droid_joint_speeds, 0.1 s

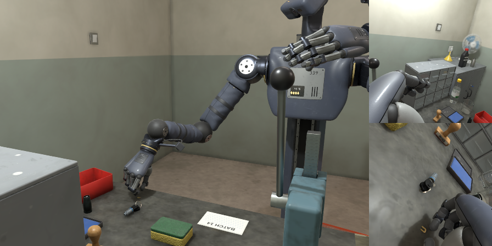R joints 16 32 6 89 25 -72 -10, 561 -459 13, -3 -18 -98, 100 1 -3, 4, tips 18 34 106, 18 61 107, 7 43 74, -10 40 66, -21 39 60. L joints 65 16 -19 88 74 -75 35, 607 22 451, -11 -81 -57, -90 33 -29, 96, tips 15 12 123, 21 -106 124, 4 -106 125, -13 -107 122, -28 -104 102. Torso joints 617. Camera 1345 93 473, -88 -43 -23, -44 90 -1

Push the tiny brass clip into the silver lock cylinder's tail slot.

[0.14, 0.02, 0.23, -0.35, 0.63, -0.11, -0.17, 0.97, 0.000, 0.000, 0.000, 0.000, 0.000, 0.000, 0.000, 0.000, 0.000, 0.000, 0.000, 0.000, 0.000, 0.000, 0.000, 0.00, 0.00, 0.00, -0.01, 0.00, 0.00, -0.01, 0.00, 0.000, 0.000, 0.000, 0.000, 0.000, 0.000, 0.000, 0.000, 0.000, 0.000, 0.000, 0.000, 0.000, 0.000, 0.000, 0.000]
